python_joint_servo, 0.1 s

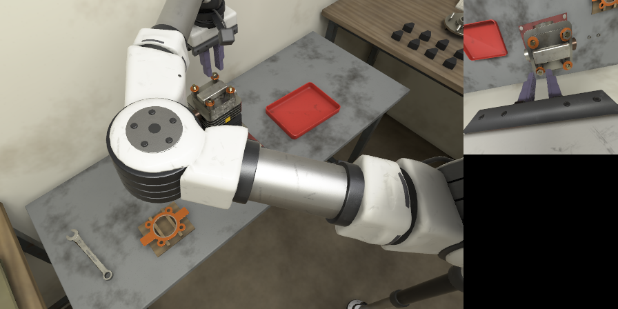R joints -48 100 86 97 80 92 130, 764 -11 989, 1 0 -100, 0 100 0, 22. Torso joints 646. Base. Camera 305 287 1458, 45 -32 -84, -63 -77 -4
arm.servo_j([-0.842, 1.740, 1.501, 1.696, 1.398, 1.610, 2.273])
arm.gripper.move(0.022)
torso.move(0.646)
base.move(0.000, 0.000, 0.000)

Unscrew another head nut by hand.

arm.servo_j([-0.841, 1.725, 1.519, 1.704, 1.416, 1.593, 2.276])
arm.gripper.move(0.000)
